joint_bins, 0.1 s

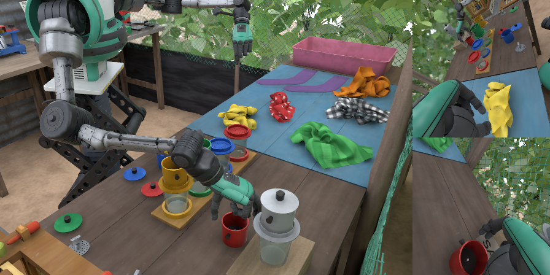R joints 12 44 13 76 55 -62 -26, 496 -531 78, 0 0 -100, 100 7 0, 82, tips 15 -2 125, 24 95 125, 7 95 125, -10 40 66, -21 39 60. L joints 73 52 -67 84 109 -77 -64, 507 196 221, 0 0 -100, 0 100 0, 5, tips 15 -32 124, 15 -61 125, 6 -44 74, -10 -40 66, -21 -39 60. Torso joints 298. Base. Camera 470 -1146 649, -6 86 -51, 100 6 -1

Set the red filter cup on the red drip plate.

128 126 127 124 128 131 125 207 128 128 128 128 128 128 128 128 128 128 128 128 128 128 128 128 128 128 128 128 128 128 14 128 128 128 128 128 128 128 128 128 128 128 128 128 128 128 128 128 128 128
